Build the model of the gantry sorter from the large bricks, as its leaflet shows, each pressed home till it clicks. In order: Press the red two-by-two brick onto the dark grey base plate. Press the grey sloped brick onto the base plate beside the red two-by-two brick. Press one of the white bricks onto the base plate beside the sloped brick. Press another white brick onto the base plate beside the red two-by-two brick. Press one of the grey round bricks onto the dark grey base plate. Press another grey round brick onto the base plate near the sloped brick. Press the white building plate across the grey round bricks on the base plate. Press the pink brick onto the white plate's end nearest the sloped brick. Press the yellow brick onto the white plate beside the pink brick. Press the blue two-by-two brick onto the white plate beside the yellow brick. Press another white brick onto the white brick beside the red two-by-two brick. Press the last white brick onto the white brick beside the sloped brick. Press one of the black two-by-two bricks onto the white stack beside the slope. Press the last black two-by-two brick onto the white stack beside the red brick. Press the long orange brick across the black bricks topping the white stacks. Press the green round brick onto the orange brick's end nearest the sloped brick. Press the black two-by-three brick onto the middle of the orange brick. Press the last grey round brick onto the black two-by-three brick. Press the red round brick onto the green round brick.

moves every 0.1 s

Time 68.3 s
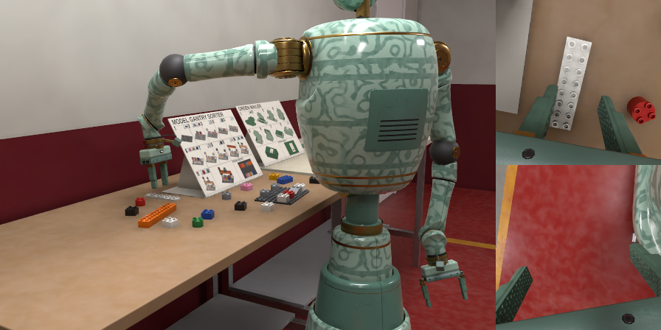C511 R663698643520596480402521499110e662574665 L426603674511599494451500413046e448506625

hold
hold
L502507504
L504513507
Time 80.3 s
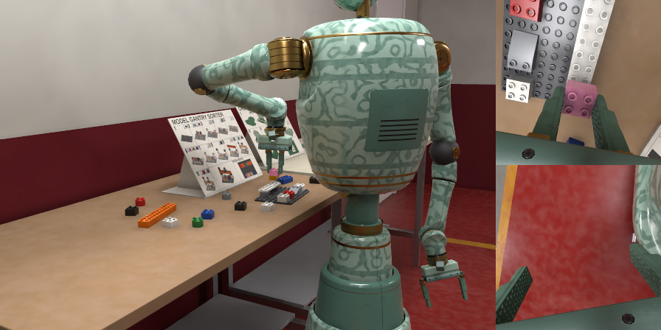C511 R663698643520596480402521499110e662574665 L524596694499600500409500542030e464514665

hold
hold
L500508500
L500515500
L500514500
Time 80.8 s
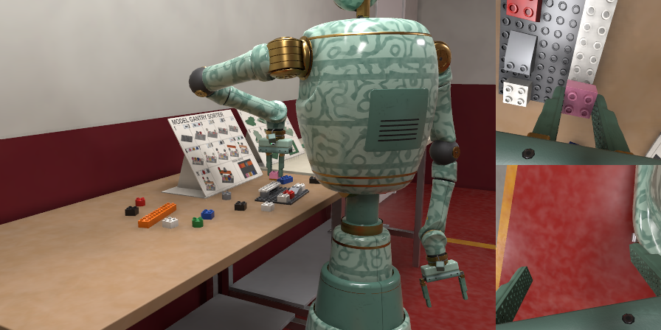C511 R663698643520596480402521499110e662574665 L525599694500600499409500542030e465516665

L500509500
L500506500
L500505500
L500505500
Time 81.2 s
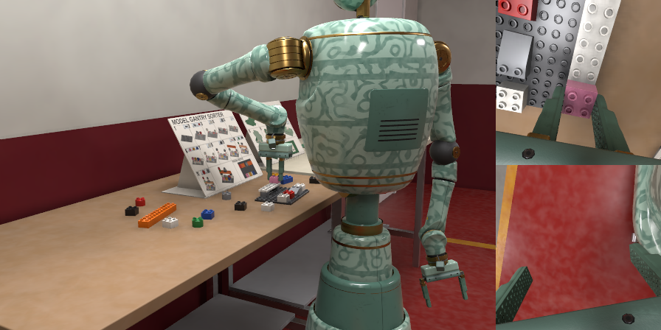C511 R663698643520596480402521499110e662574665 L525603695500600500409500542030e466518665

L500507500
L500509500
L500508500
L500509499
